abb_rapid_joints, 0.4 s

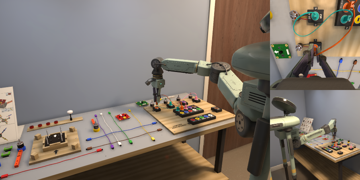R joints 30 108 -93 70 -72 93 -49, 836 73 87, 1 1 -100, -100 1 -1, 7. Torso joints 591. Base. Camera -172 634 539, 88 -35 -31, -38 -92 -5
MoveAbsJ [29.6,108.1,-92.8,70.3,-71.8,93.0,-48.7], vmax, fine, tool0;
g_MoveTo 7.0;
Set_torso [590.8];
Set_base [0.0,0.0,0.0];

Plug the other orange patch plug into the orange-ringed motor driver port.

MoveAbsJ [29.6,106.7,-93.2,70.9,-72.2,91.7,-48.4], vmax, fine, tool0;
g_MoveTo 5.2;
Set_base [0.2,0.2,0.0];
